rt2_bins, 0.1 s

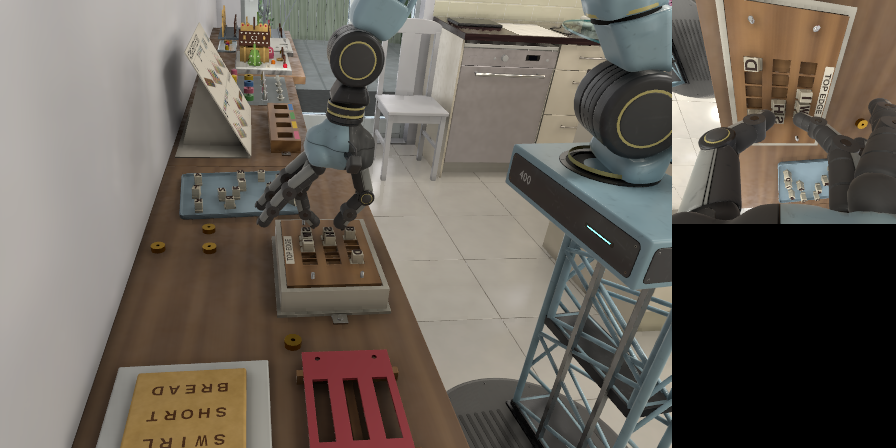R 525 -86 100, 9 0 -100, 99 -6 9, 23, tips 0 -24 176, 30 113 166, 0 23 178, -30 113 166. Base. Camera 728 715 545, -23 -84 -48, -97 23 7

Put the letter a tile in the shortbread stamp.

0 136 115 128 128 128 143 217 128 128 128 128 129 127 128 127 128 128 129 127 128 128 128
